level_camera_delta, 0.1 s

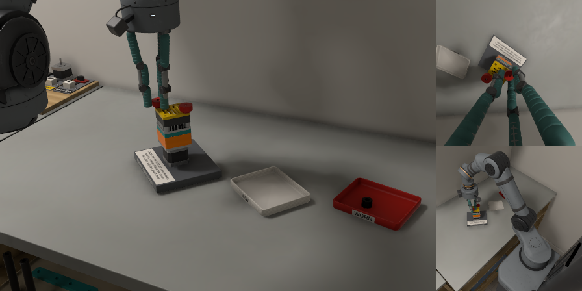R -124 390 960, 0 100 0, -98 0 -17, 23. Base. Camera 535, -1 46 89, 100 3 0

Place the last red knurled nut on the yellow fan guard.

R500501500500560500492 B500500500
